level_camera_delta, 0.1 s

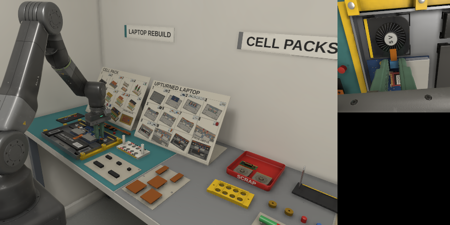R -313 525 1046, 0 100 0, -63 0 -77, 16. Base. Camera 553, 1 35 93, 100 -3 0

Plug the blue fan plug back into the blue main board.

R501489501500500500499 B500500500
